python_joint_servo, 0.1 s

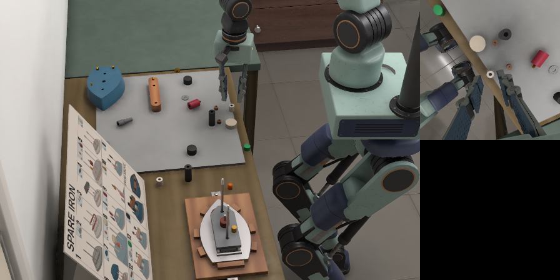R joints 51 22 45 138 -33 29 -59, 340 -54 848, 0 0 -100, 98 -17 0, 30. Torso joints 321. Base. Camera 420 1418 1988, -1 -75 -66, -100 1 1
arm.servo_j([0.883, 0.392, 0.777, 2.414, -0.577, 0.514, -1.025])
arm.gripper.move(0.030)
torso.move(0.321)
base.move(0.000, 0.000, 0.000)

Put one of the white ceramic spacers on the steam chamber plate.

arm.servo_j([0.859, 0.409, 0.751, 2.414, -0.603, 0.500, -1.004])
